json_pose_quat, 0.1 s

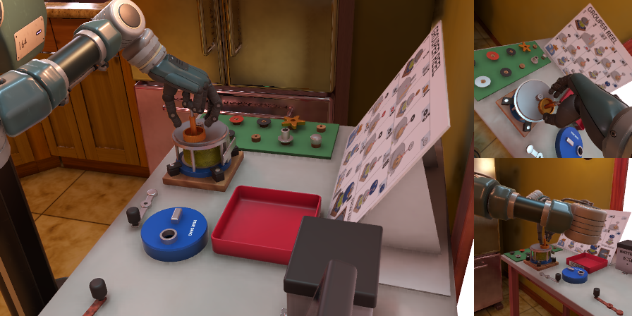R 463 -124 136, 0 1 -100, 99 16 1, 43, tips 14 16 124, 24 75 126, 6 74 126, -10 42 56, -22 42 51. Base. Camera 640 -951 554, -10 85 -52, 99 8 -6
{"arm": {"position": [0.463, -0.124, 0.136], "rotation": [0.002, -0.650, -0.760, -0.006], "gripper": 0.043, "thumb": [0.014, 0.016, 0.124], "index": [0.024, 0.075, 0.126], "middle": [0.006, 0.074, 0.126], "ring": [-0.010, 0.042, 0.056], "little": [-0.022, 0.042, 0.051]}, "base": [0.000, 0.000, 0.000]}

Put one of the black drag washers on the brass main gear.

{"arm": {"position": [0.467, -0.113, 0.157], "rotation": [0.015, -0.627, -0.779, -0.016], "gripper": 0.049, "thumb": [0.014, 0.014, 0.124], "index": [0.024, 0.078, 0.126], "middle": [0.006, 0.079, 0.126], "ring": [-0.010, 0.040, 0.061], "little": [-0.022, 0.040, 0.055]}}
